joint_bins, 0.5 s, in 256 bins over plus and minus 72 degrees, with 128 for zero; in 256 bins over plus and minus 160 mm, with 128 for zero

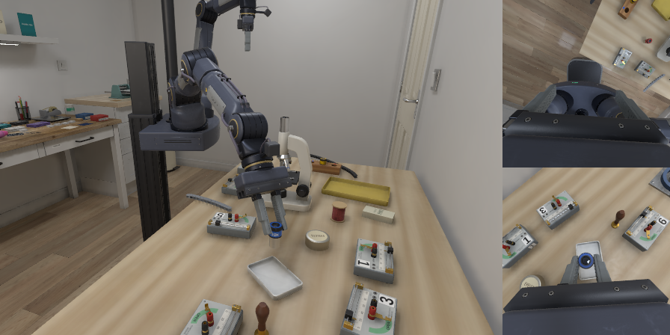R joints 69 55 6 40 -17 32 4, 352 -881 119, 24 -52 -82, -90 -44 1, 27. L joints -60 17 -10 79 -10 100 50, 309 -3 497, 0 0 -100, 0 -100 0, 110. Torso joints 543. Camera 280 -1419 441, 4 94 -34, 100 -3 2

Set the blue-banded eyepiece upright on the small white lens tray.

129 142 129 113 129 129 124 43 128 128 128 128 128 128 128 255 128
